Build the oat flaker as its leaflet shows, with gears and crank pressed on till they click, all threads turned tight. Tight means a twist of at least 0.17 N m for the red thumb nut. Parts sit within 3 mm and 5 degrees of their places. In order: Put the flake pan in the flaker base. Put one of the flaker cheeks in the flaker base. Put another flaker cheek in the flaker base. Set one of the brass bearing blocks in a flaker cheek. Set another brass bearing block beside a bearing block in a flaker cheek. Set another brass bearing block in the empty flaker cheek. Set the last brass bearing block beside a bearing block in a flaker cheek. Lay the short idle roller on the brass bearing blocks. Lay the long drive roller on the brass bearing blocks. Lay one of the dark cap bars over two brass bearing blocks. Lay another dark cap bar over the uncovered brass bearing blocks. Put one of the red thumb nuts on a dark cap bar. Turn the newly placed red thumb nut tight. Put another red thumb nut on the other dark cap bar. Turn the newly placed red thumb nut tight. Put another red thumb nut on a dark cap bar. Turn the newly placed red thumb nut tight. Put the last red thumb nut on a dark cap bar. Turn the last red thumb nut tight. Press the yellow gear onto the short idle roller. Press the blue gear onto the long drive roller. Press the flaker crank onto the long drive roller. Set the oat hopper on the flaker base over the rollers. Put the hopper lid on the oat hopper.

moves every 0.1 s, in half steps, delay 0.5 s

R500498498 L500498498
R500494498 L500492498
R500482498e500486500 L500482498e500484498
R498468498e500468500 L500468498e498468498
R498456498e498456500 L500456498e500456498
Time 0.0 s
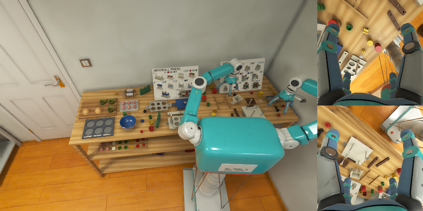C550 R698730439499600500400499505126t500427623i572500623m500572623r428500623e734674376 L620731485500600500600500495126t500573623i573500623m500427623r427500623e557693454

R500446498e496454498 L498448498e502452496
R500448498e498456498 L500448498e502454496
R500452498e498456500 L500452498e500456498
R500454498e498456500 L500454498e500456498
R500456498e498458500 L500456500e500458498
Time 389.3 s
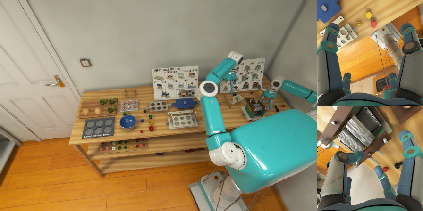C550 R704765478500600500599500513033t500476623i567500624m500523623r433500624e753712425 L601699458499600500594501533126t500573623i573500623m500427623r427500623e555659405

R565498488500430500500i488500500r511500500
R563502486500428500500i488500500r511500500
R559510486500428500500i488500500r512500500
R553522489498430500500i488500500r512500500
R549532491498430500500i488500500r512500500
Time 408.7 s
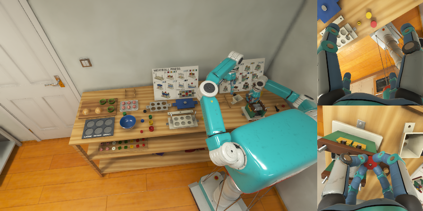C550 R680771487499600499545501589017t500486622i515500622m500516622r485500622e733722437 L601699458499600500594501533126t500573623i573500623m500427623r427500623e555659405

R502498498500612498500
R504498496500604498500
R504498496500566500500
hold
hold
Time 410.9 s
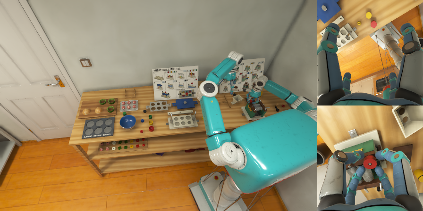C550 R680772487499600500578501562034t500476623i523500623m500523623r477500623e731726436 L601699458499600500594501533126t500573623i573500623m500427623r427500623e555659405

R502496498500390500500
R500496498500390500500
R500498500500388502500
R500498500500388502500
R500496498502388500500
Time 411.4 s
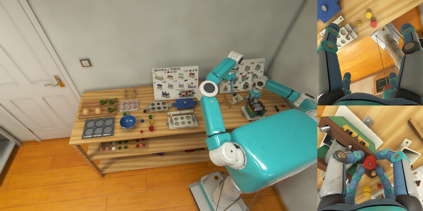C550 R680772487498600500485500599034t500476623i523500623m500524623r477500623e734720437 L601699458499600500594501533126t500573623i573500623m500427623r427500623e555659405

R500496498502388502500
R502496498500390502500
R502496498500390500500
R500498498502388500500
R500498500502388502500
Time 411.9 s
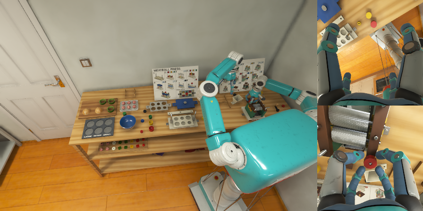C550 R680772487498600499407499537034t500476623i523500623m500524623r477500623e735716439 L601699459499600500594501533126t500573623i573500623m500427623r427500623e555659405

R500496500500388502500
R502496498500390500500
R502498496502390500500
R500498498502388502500
R500496500500388500500
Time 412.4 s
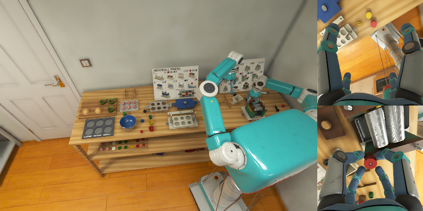C550 R680772487498600500422498438034t500476623i523500623m500524623r477500623e736712440 L601699459499600500594501533126t500573623i573500623m500427623r427500623e555659405

R500496500500388500500
R502498498500396502500
R502496498502436502500
R500496498502478500500
R500498498500496500500
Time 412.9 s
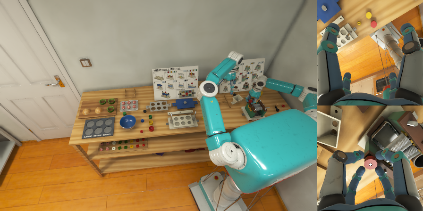C550 R680772487498600500515500401034t500476623i523500623m500524623r477500623e736709441 L601699458499600500594501533126t500573623i573500623m500427623r427500623e555659405

R500498498e498496502
Re500494502
hold
hold
Rt500503501i497500501m500495500r503500501
